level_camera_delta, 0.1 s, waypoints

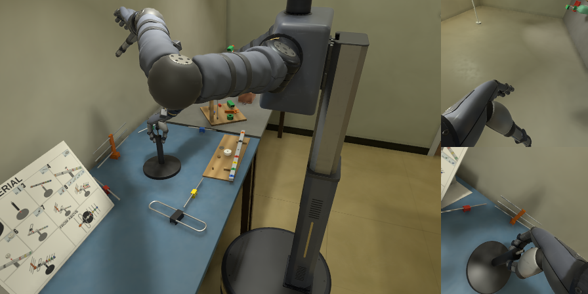R -241 652 1048, 0 100 -1, -94 1 35, 16, tips 15 31 124, 24 63 126, 6 61 125, -10 41 57, -22 42 51. L -299 247 977, -71 61 35, -2 48 -88, 96, tips 15 12 123, 21 -106 124, 4 -106 125, -13 -107 122, -28 -104 102. Camera 792, 0 55 84, 100 0 0

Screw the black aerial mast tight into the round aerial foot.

R499500501501592499486i500500500r500501499l501500500 L500500500i500500500m500500500
